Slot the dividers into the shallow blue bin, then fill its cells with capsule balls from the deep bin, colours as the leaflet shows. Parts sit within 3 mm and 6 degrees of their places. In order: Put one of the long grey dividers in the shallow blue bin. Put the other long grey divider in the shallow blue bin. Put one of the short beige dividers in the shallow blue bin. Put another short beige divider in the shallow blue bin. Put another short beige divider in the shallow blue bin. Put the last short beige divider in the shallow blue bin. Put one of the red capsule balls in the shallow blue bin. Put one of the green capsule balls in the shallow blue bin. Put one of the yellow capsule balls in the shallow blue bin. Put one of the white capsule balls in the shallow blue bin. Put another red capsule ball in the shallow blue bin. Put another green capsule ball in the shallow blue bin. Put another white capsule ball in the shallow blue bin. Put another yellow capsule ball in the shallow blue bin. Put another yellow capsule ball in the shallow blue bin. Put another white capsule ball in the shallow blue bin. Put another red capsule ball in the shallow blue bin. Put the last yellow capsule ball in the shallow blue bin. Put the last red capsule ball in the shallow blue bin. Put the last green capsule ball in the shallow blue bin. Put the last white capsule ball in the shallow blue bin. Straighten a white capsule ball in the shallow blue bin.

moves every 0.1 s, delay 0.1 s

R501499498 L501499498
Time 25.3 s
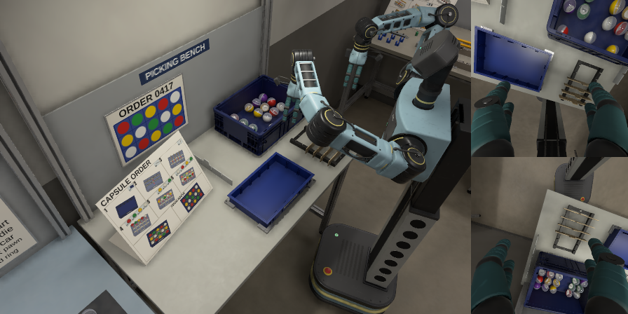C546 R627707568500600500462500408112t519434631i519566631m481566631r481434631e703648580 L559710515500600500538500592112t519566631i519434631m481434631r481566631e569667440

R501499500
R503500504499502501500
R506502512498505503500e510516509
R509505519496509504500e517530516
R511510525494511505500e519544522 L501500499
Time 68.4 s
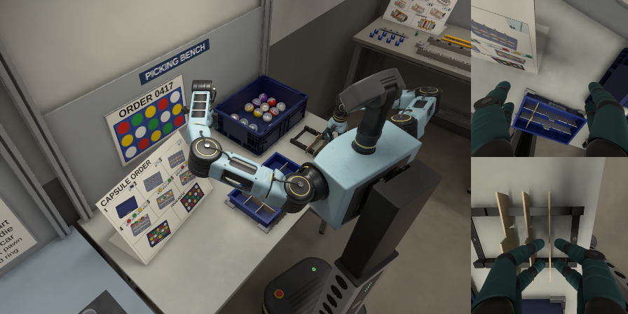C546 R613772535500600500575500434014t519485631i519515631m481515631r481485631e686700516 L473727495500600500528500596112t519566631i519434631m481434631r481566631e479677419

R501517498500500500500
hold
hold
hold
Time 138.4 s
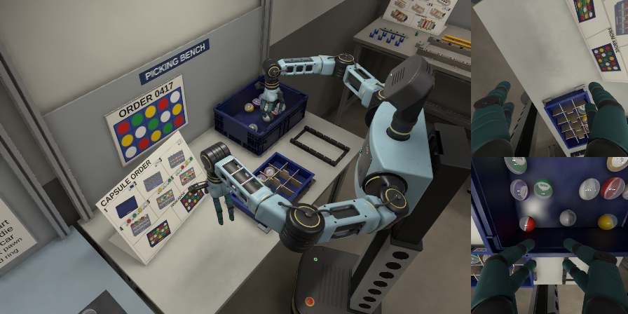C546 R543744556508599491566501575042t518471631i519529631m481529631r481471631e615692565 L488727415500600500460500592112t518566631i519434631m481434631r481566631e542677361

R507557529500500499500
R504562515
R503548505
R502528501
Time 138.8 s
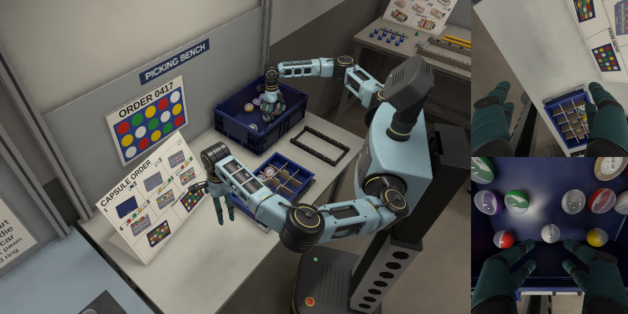C546 R545760568511599490566500575042t518471631i519529631m481529631r481471631e616696565 L488727415500600500460500592112t518566631i519434631m481434631r481566631e542678361

hold
hold
hold
hold
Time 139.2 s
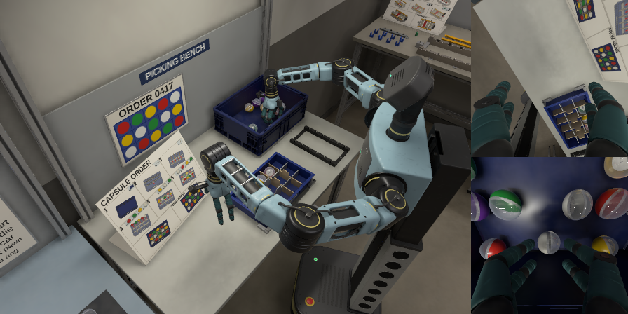C546 R546767569511599491566500575042t518471631i519529631m481529631r481471631e615698565 L488727415500600500460500592112t518566631i519434631m481434631r481566631e542678361

hold
R501499498
R500499498
hold
R500499498
hold
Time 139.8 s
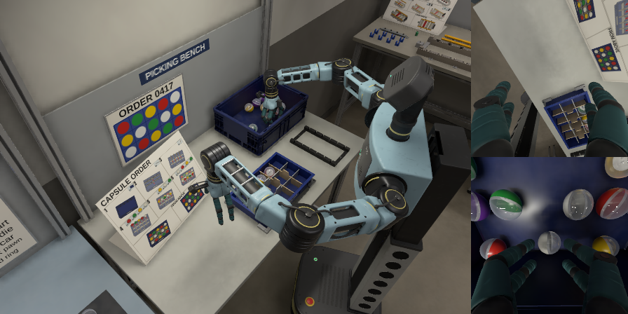C546 R546767568510599491566500575042t518471631i519529631m481529631r481471631e615698565 L488727415500600500460500592112t519566631i519434631m481434631r481566631e542678361

hold
hold
R503512498
R505524497
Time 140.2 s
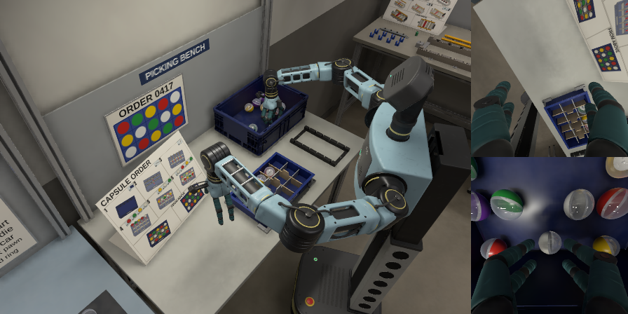C546 R545767568510599491566500575042t518471631i519529631m481529631r481471631e615698565 L488727415500600500460500592112t519566631i519434631m481434631r481566631e542678361

R506530496
R505526497
R504517497
hold
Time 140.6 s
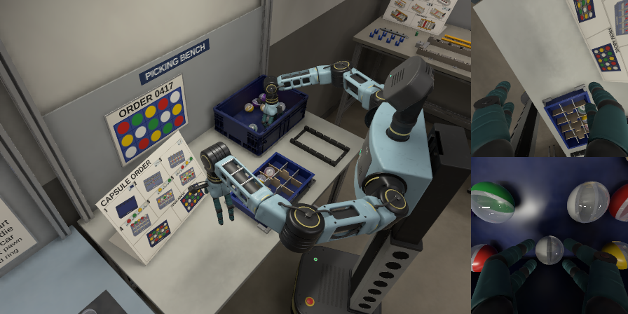C546 R547776567511599491566500575042t518471631i519529631m481529631r481471631e615700564 L488727415500600500460500592112t518566631i519434631m481434631r481566631e542678361

hold
hold
hold
Rt500506500i500495500m500495500r500506500
Rt500502500i500499500m500499500r500502500
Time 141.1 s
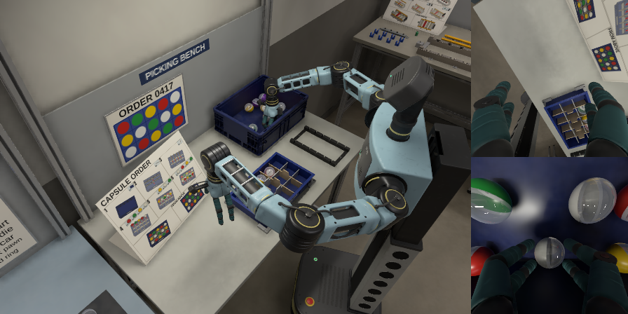C546 R547777567510599491566500575042t518471631i519529631m481529631r481471631e615701564 L488727415500600500460500592112t518566631i519434631m481434631r481566631e542678361

Rt500505499i500493499m500493499r500507499
Rt500505500i500496500m500496500r500505500
hold
Rt500501500i500499500m500499500r500501500
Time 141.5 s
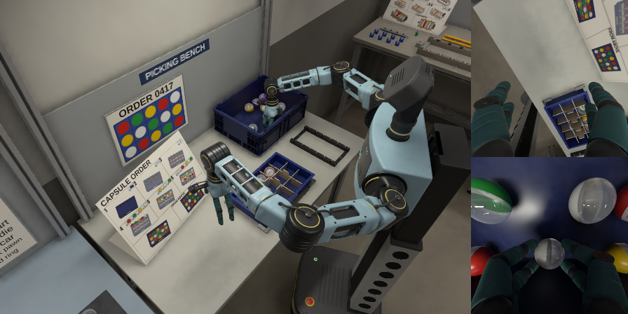C546 R547777567510599491566500575033t518476631i519524630m481525630r481476631e615701564 L488727415500600500460500592112t518566631i519434631m481434631r481566631e542678361

Rt500503498i500493498m500493498r500506498
Rt500506498i500488497m500488497r500511497
R501496500t500508497i500487496m500487496r500512496
R500477501t500507498i500488497m500488497
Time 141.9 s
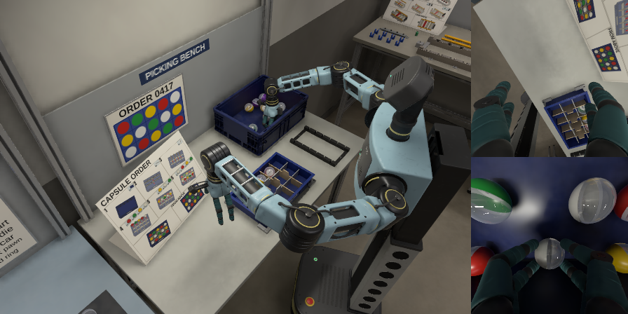C546 R547777567510599491566500575030t518477631i519523630m481523630r481477631e615701564 L488727415500600500460500592112t518566631i519434631m481434631r481566631e542678361

R499454501
R499437501
R500429499
R501427496
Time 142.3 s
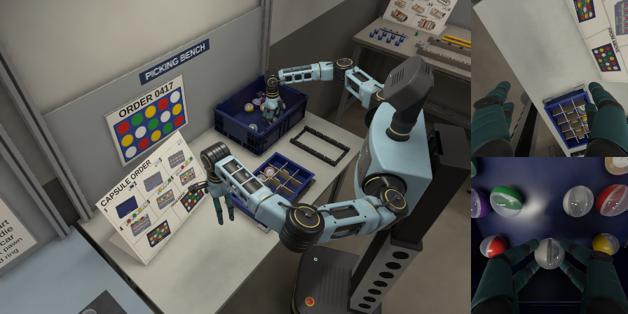C546 R547763568510599491566500575029t518477630i519523630m481523630r481477630e617698565 L488727415500600500460500592112t518566631i519434631m481434631r481566631e542678361

R501429490
R502439475501500500500
R503453457502500501500
R504472442503500502500e501491500
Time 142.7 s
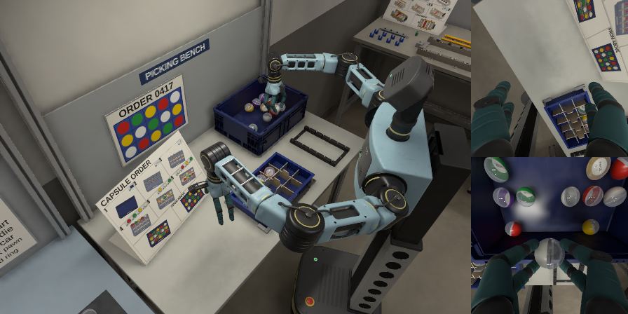C546 R547742563509599491566500575029t518477630i519523630m481523630r481477630e618692566 L488727415500600500460500592112t518566631i519434631m481434631r481566631e542678361

R504488433503500503500e497494499
R504505430503500503500e493498498
R504518430502500503500e489503497
R504531435502500503500e486507496
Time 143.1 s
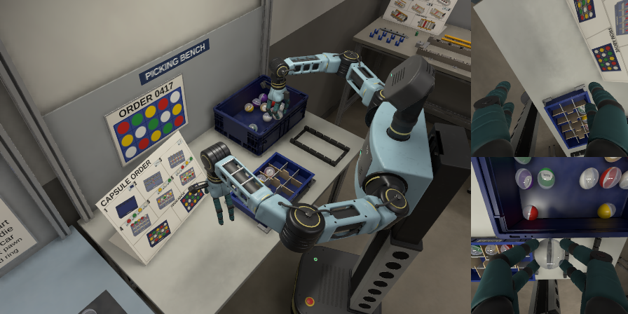C546 R547739543506600496566499575029t518477630i519523630m481523630r481477630e618690566 L488727415500600500460500592112t518566631i519434631m481434631r481566631e542677361

R504541440501500503500
R503547444501500503500
R504550445501500503500
R503551446501500503500
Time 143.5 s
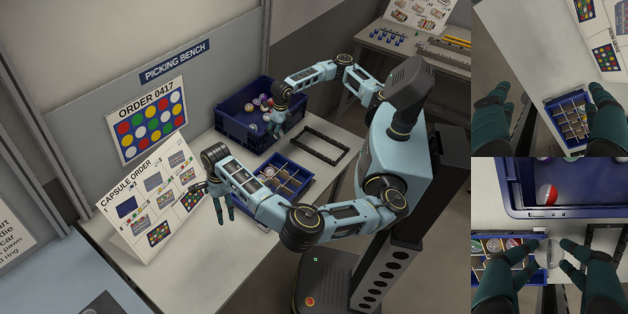C546 R548751524503600499566499575029t518477630i519523630m481523630r481477630e613692564 L488727415500600500460500592112t519566631i519434631m481434631r481566631e542678361

R504549449501500503500
R503536463
hold
R502507491
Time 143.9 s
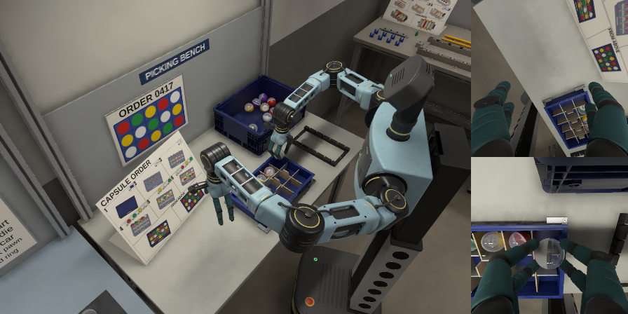C546 R548766510501600500566499575029t518477630i519523630m481523630r481477630e605698560 L488727415500600500460500592112t518566631i519434631m481434631r481566631e542678361

hold
hold
hold
R500508500
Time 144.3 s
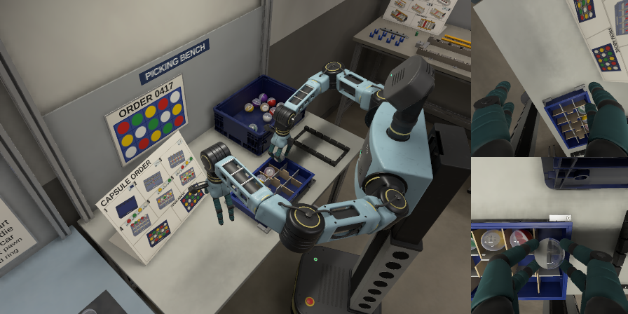C546 R549767509500600500566500575029t518477630i519523630m481523630r481477630e604699560 L488727415500600500460500592112t518566631i519434631m481434631r481566631e542678361

R500516501
R500519501
R500516501
hold
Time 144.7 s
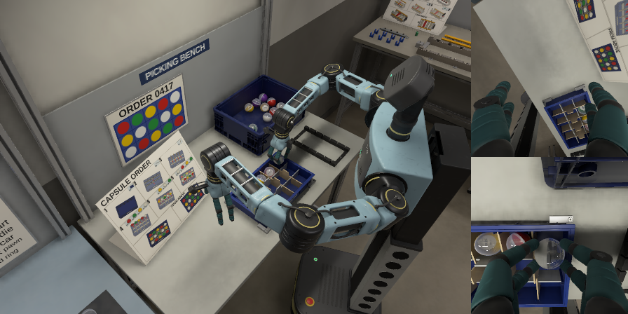C546 R548771509500600500566500575029t518477630i519523630m481523630r481477630e604701559 L488727415500600500460500592112t518566631i519434631m481434631r481566631e542678361

R501504499
hold
hold
hold
hold
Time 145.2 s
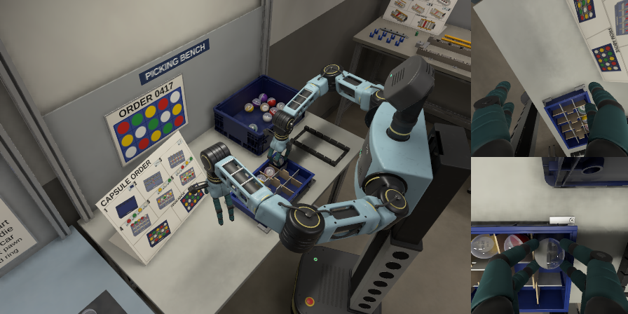C546 R548773509500600500566500575029t518477630i519523630m481523630r481477630e604702559 L488727415500600500460500592112t518566631i519434631m481434631r481566631e542678361

hold
hold
R502500501
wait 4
Rt500503500i500494499m500494499r500506499
Rt500501500i500499500m500501500r500499500
Rt500498500i500502500m500502500r500498500
Rt500496500i500504500m500504500r500496500
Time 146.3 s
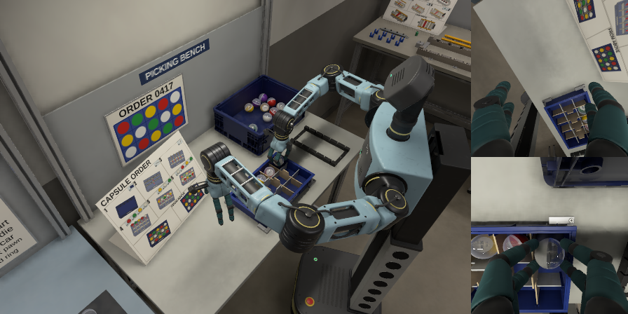C546 R548773509500600500566500575031t518477631i519523631m481524631r481477631e604702559 L488727415500600500460500592112t518566631i519434631m481434631r481566631e542678361

hold
hold
Rt500498500i500502500m500502500r500498500
Rt500498500i500502500r500498500
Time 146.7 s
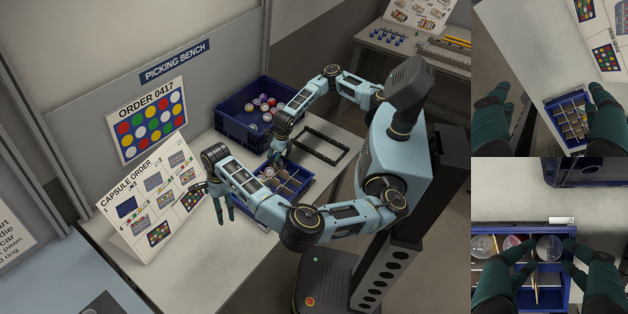C546 R548773509500600500566500575038t518473631i519527631m481527631r481473631e604702559 L488727415500600500460500592112t518566631i519434631m481434631r481566631e542678361

R501487500
R501465501
R501450509501505501500m500501500
R502450522501512501500
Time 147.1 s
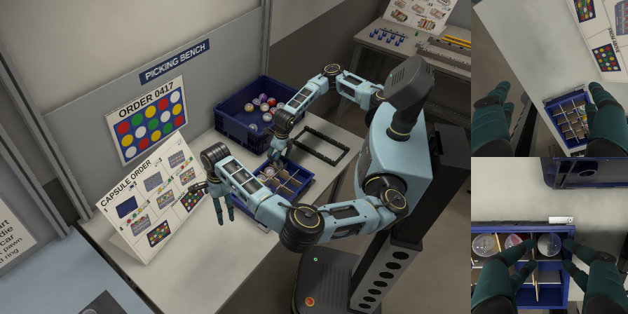C546 R548770509500600500566500575041t518471631i519528631m481528631r481472631e605700560 L488727415500600500460500592112t518566631i519434631m481434631r481566631e542678361

R503457535502519501500r500499500e521481511
R503464544502523500500
R502467548502525501500
R502468550502526501500
